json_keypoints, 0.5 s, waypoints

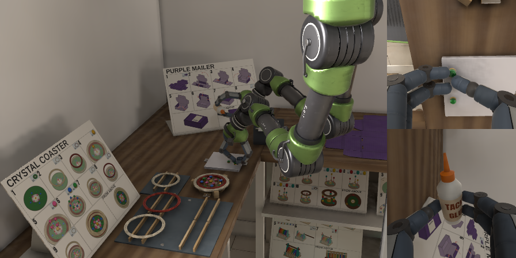R 579 -382 932, 90 38 -21, 18 12 98, 26, tips 0 -22 146, 12 21 146, -12 21 146. L 445 -174 807, 0 0 -100, 100 -2 0, 0, tips 0 8 130, 12 -11 132, -12 -6 130. Base. Camera -30 1235 1546, 38 -84 -38, -92 -39 -5
{"right": {"points": [470.4, -427.1, 957.3, 574.6, -384.7, 909.5, 582.7, -379.0, 954.6], "thumb": [0.0, -22.0, 145.6], "index": [11.5, 21.1, 145.8], "middle": [-11.5, 21.3, 146.2]}, "left": {"points": [445.4, -174.1, 926.5, 455.5, -174.3, 806.5, 435.5, -174.0, 806.5], "thumb": [0.0, 8.3, 129.7], "index": [11.5, -10.9, 131.5], "middle": [-11.5, -6.2, 129.6]}, "base": [0.0, 0.0, 0.000]}

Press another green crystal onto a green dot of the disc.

{"right": {"points": [470.4, -426.6, 957.6, 575.9, -383.3, 917.0, 581.5, -379.4, 947.7], "thumb": [0.0, -13.7, 143.0], "index": [11.5, 14.9, 144.4], "middle": [-11.5, 15.4, 144.9]}, "left": {"points": [457.3, -125.6, 946.5, 467.4, -125.8, 826.5, 447.4, -125.4, 826.5], "thumb": [0.0, 4.9, 127.8], "index": [11.5, -6.1, 129.1], "middle": [-11.5, -5.5, 129.6]}, "base": [-0.9, -0.3, 0.000]}
